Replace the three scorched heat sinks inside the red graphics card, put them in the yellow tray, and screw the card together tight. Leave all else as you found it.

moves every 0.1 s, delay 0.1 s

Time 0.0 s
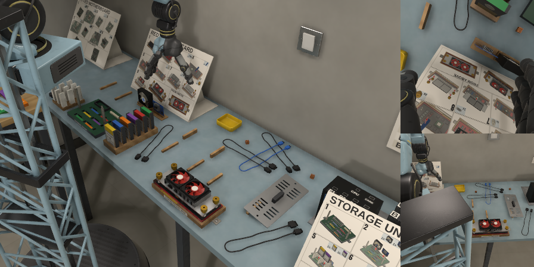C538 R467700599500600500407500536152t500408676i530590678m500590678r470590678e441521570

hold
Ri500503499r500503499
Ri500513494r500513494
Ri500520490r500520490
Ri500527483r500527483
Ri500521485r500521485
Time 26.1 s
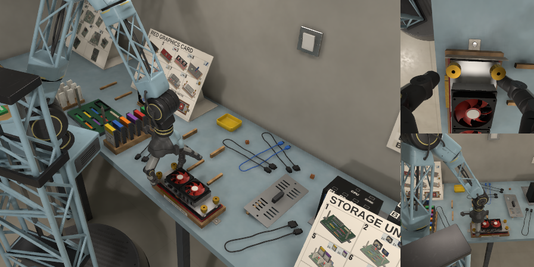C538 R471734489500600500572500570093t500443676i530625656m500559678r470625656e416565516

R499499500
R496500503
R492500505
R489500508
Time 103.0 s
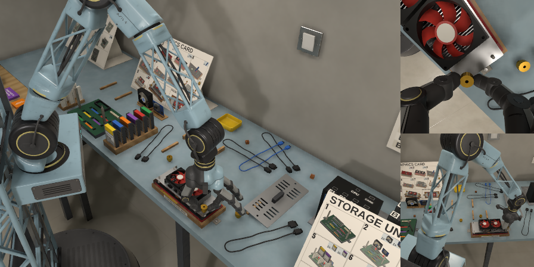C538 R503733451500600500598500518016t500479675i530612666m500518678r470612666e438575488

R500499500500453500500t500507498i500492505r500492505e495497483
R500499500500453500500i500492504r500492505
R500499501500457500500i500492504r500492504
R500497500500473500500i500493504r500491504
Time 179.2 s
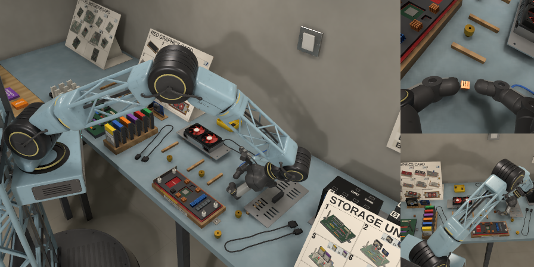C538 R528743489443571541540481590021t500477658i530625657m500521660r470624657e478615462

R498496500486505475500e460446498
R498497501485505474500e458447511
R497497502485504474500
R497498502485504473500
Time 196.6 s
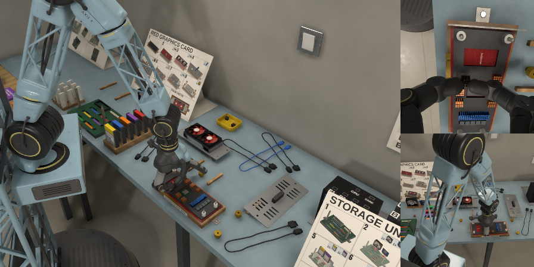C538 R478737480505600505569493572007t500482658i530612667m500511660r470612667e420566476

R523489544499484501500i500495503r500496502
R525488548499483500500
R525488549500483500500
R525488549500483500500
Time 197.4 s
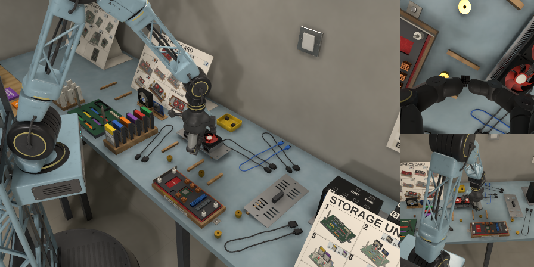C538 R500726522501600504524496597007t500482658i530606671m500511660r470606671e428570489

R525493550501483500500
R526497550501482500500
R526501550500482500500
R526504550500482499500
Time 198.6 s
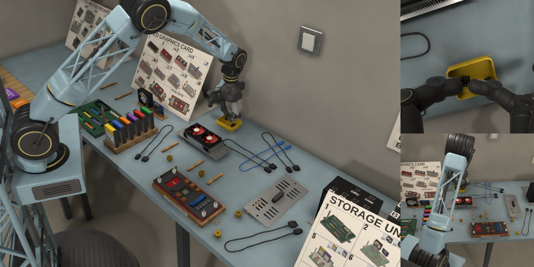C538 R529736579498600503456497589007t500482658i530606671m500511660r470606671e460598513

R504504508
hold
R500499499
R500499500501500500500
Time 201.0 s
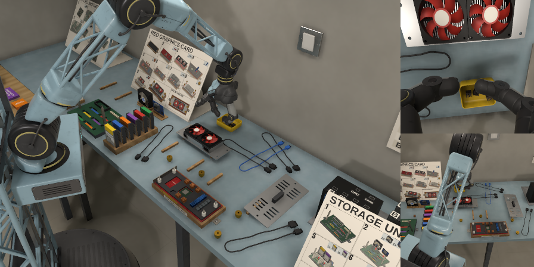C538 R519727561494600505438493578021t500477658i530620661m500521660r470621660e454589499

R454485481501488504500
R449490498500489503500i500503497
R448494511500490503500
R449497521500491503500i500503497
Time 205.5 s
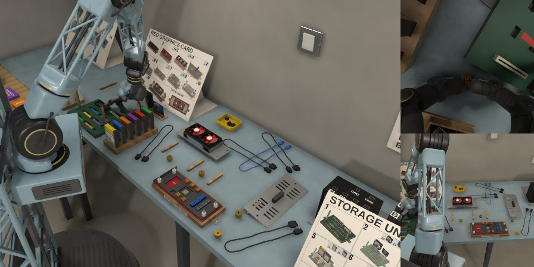C538 R422748595482598499406483530007t500483658i530620661m500513660r470619662e437585528

R500493500i500492506r500497502
R500486500i500493505r500497502
R500480500i500493504
R501469499
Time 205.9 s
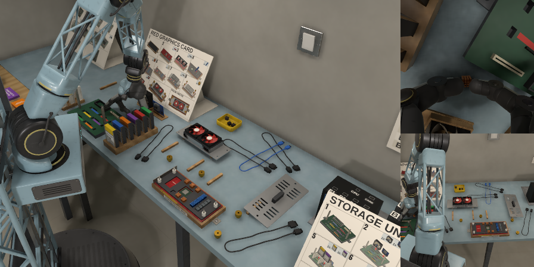C538 R422743596482598499406483530007t500483658i530611668m500513660r470611668e435582525

R501459497500501500500i500496502e479479475
R504452491500505500500e473474468
R508453482499509500500e470473463
R515464468499516500500e469475461
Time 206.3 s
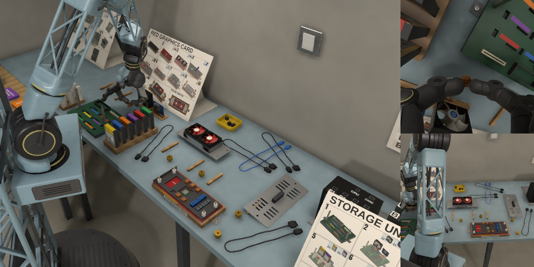C538 R423726593482598500407483534007t500483658i530606670m500513660r470609670e424572512

R520478456499521500500e469478462
R522489450499524501500e470482466
R523495449499525500500e472486471
R523498449499526500500e473488475
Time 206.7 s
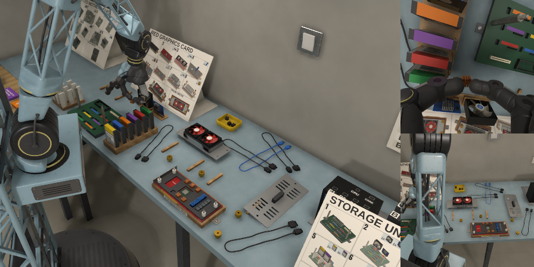C538 R432717575483598505422483561007t500483658i530606670m500513660r470609670e410564497

R523500448499526500500
R523502448499525500500
R523503448499525499500
R523505449499525499500
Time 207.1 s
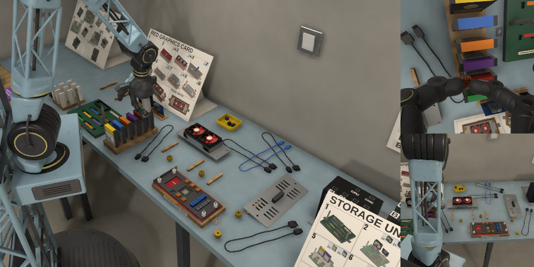C538 R442717553486598511451484585007t500483658i530606670m500513660r470609670e401560488

R523506449498525500500
R523508450498525500500
R522510450498525499500
R522510450499525499500
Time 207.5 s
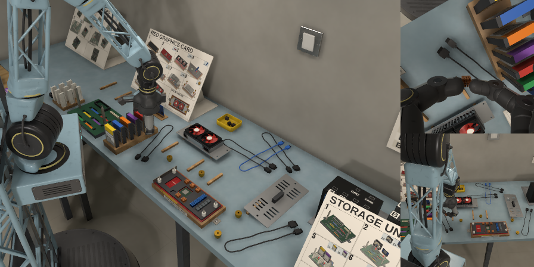C538 R450720534490599514481484597007t500483658i530606670m500513660r470609670e399560485

R522511450499524500500
R523511450498524500500
R523510450498525500500
R523510450498525499500
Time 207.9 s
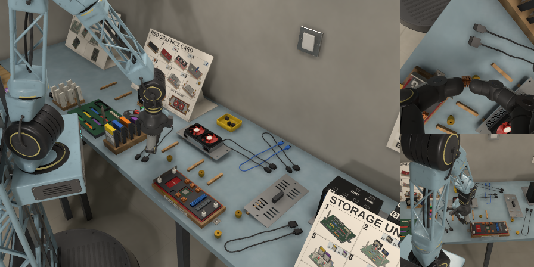C538 R461725510496599516522486596007t500483658i530606670m500513660r470609670e403560479

R523510450498525499500
R523510451498524500500
R522510453498524500500
R518511460499520500500e518506493
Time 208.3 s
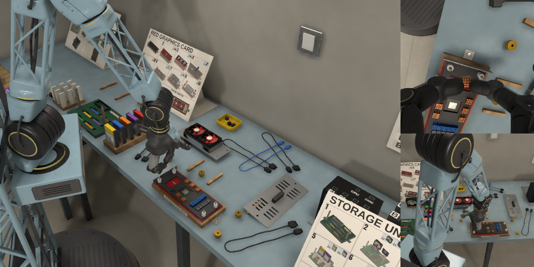C538 R471729489501599515555487582007t500483658i530606670m500513660r470609670e410562473

R515511469499515500500e518506496
R510513482499509500500
R505516491499505500500
R502516497
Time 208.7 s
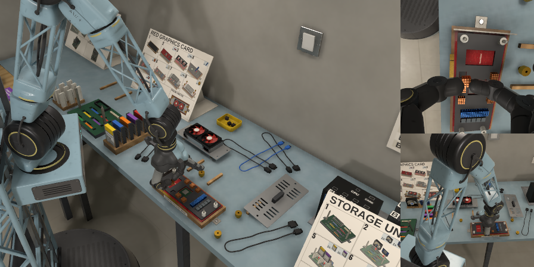C538 R476735477503599515571487569007t500483658i530606670m500513660r470609670e418565471

R501514500
R500508500
R499503500
hold
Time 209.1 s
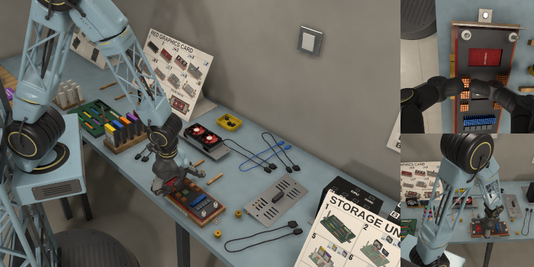C538 R477739476504599514572488569007t500483658i530606670m500513660r470609670e422567469

hold
hold
R500501500
R501502500
R501503500
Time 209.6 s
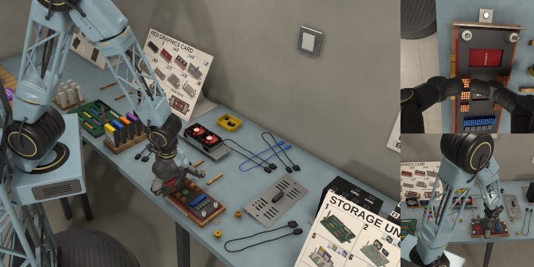C538 R476740477504599514571488569007t500483658i530606670m500513660r470609670e422567469

R500504501
R500504500e504501504
R500503500e504501504
R500500500e499500498
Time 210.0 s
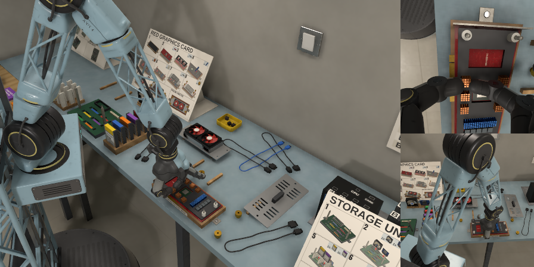C538 R477741476504599514571488569007t500483658i530606670m500513660r470609670e424568470

Re498499497
hold
hold
R500500500
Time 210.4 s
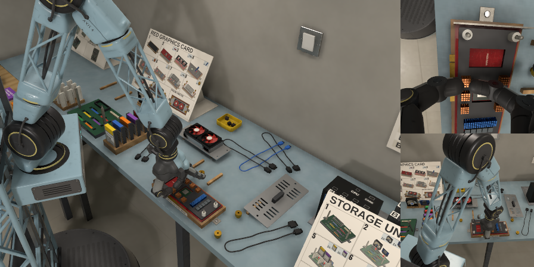C538 R477741477504599514571488569007t500483658i530606670m500513660r470609670e424568469

hold
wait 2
R500501500t500502499m500496498r500504497
R500500500t500501500m500499500r500501499
Rt500499500m500501500r500501500
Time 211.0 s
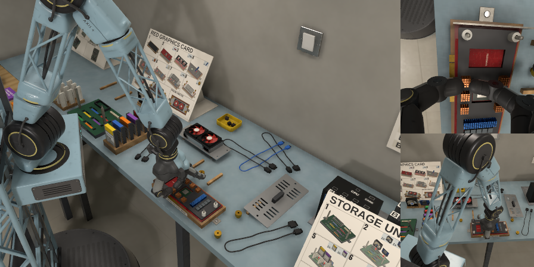C538 R477741477504599514571488569007t500483658i530606670m500513660r470608670e424568469

hold
R500498500t500498500m500502500
R500492500t500496500i500509494m500505500r500509494
R500485502499499500500t500494500i500513492m500507500r500512491
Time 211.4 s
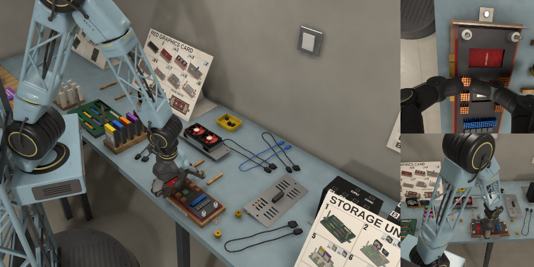C538 R477740477504599514571488569011t500481658i530608669m500515660r470611668e422567470

R504477510496499500500t500496500i500514490r500512491e479490514
R509471519494500501500i500509493r500508493e476490517
R512469523493500502500i500504496
R512471523493500503500r500504496
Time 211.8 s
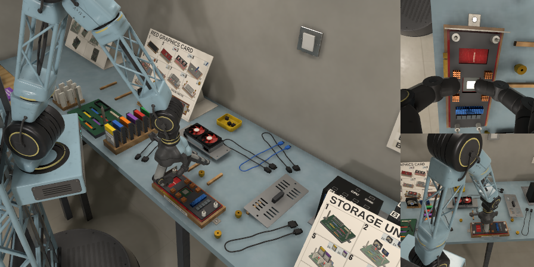C538 R480728483503600506571494570020t500477658i530619662m500521660r470620661e413563477

R510478519494500502500i500505496
R506486512495500501500
R503493505
R501498502i500504496
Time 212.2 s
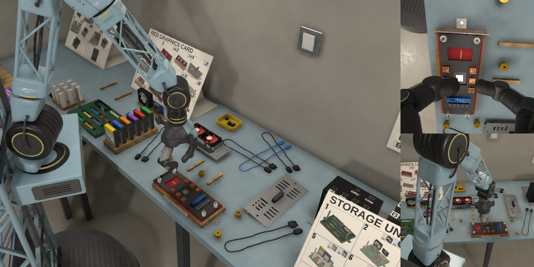C538 R482722488501600499571500570021t500477658i530622660m500521660r470621661e409562481

hold
Ri500503497
Ri500504496m500501500r500503497
Rt500492508i500499500m500508507r500499501
Rt500473518i500490507m500529518r500491507
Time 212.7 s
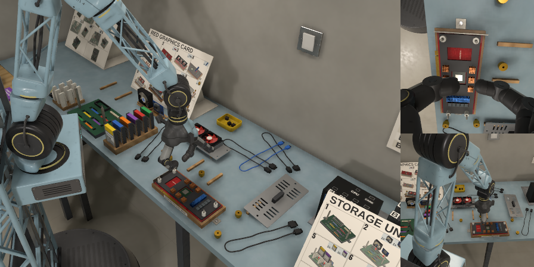C538 R483722488500600499571500570024t500475660i530620661m500523662r470619662e409562481

Rt500449520i500479514m500547519r500480513
Rt500444510i500482511m500553509r500474514
Rt500459501i500484507
Rt500475495m500519497r500490504
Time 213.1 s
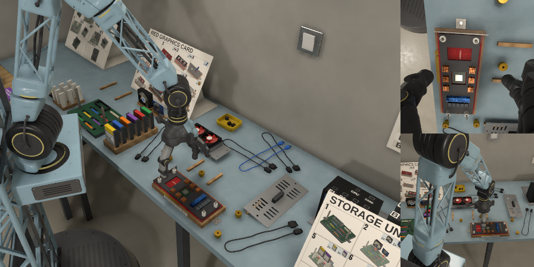C538 R482722488500600499571500570128t500424680i530595678m500575681r470597675e409562481

Rm500511498
Rr500498501
R500500501t500499499i500499499m500499499r500497500
R503501508t500504500i500495500m500492500r500494501
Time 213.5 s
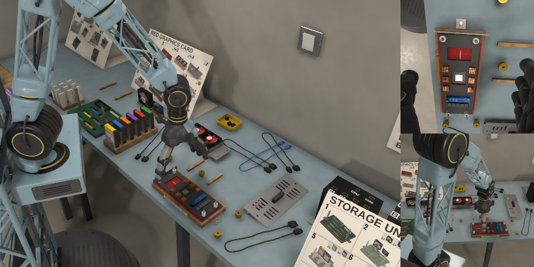C538 R483722488500600499571500570152t500408676i530590678m500591678r470591678e409562481

R506501517t500508500i500492500m500490500r500491500
R510502530t500510500i500491500m500490500r500490500
R512503540t500510500i500490500m500490500r500490500
R515504547t500509500i500490500m500490500r500490500
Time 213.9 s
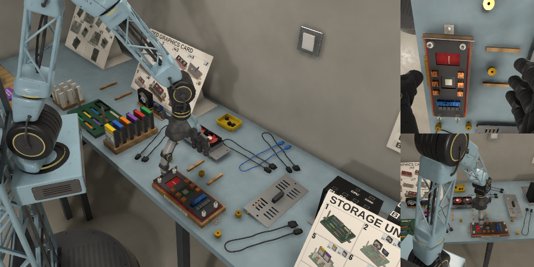C538 R486722498500600499571500570136t500418676i530579679m500577679r470579678e412563483

R517505552t500507500i500490500m500490500r500490500
R517504554501500500500t500506500i500490500m500489500r500489500
R517504554t500507500i500490500m500489500r500489500
R517504552t500507500i500490500m500496500r500496500
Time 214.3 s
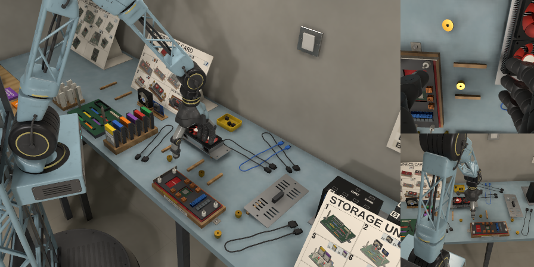C538 R494724523500600499571501570111t500428677i530565679m500562678r470564678e423568494

R517505552t500508500i500497500m500496500r500496500
R516504549t500509499i500497500r500496500
R513503543t500499500i500500499m500499500r500499500
R510502532t500501500i500496500m500497500r500497500
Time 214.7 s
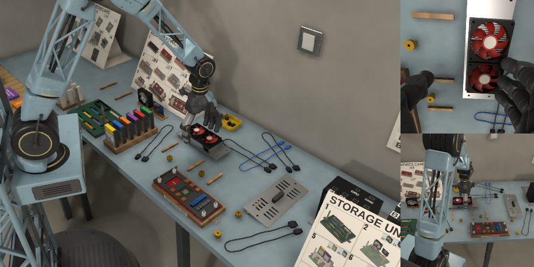C538 R500726543500600499571501570100t500435676i530560678m500559678r470560678e431573503

R507502521i500499500m500499500r500498500
R503501510t500506499i500499500
Rt500504500i500499500m500499500
Rt500502500i500500499m500501500
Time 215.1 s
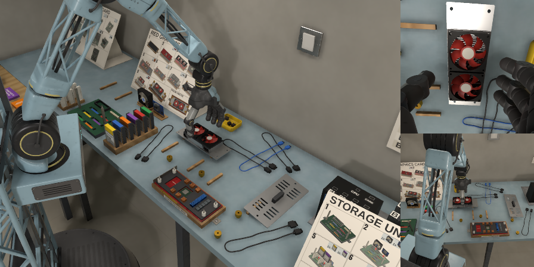C538 R502727549500600499571500570098t500437676i530558678m500558678r470559678e433575506

Rt500501500i500499500m500500499
R501501500t500502500i500501500m500501500
R501507500
R500514500500501500500
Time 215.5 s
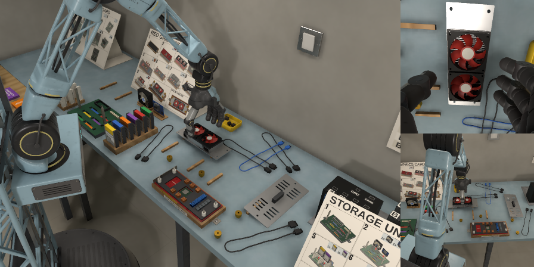C538 R502727549500600500571500570097t500438676i530558678m500558678r470559678e433575506

R500521500
R500524500
R501522499
R500516499501500500500
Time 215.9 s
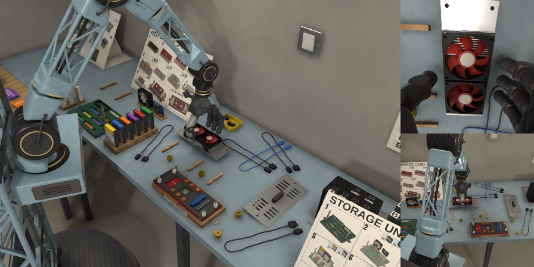C538 R502737549500600499572500570096t500439676i530559678m500559678r470559678e439579509

R500509499
hold
hold
Rt500501500i500498500m500499500r500499500
Rt500505500i500495500m500495500r500495500
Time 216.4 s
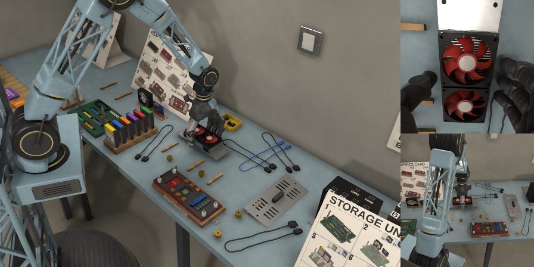C538 R502740549500600500572500570096t500439676i530558678m500559678r470558678e440580509

Rt500508500i500491500m500492500r500492500
Rt500511500i500490500m500490500r500490500
Ri500489500m500489500r500489500
Rt500507500i500495500m500489500r500489500
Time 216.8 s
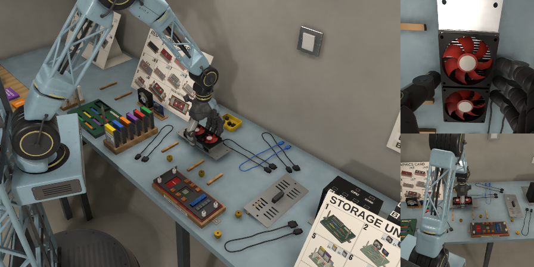C538 R502740549500600500572500570076t500449676i530547678m500548678r470548678e440580509

Rt500499500i500495500m500495500r500495500
Rt500503500i500498500m500499500r500499500
Rt500514498i500494499m500495499r500495499
R499500500t500523496i500490498m500490498r500490498
Rt500525495i500488498m500488498r500488498
R500497500t500525495i500486498m500486498r500486498
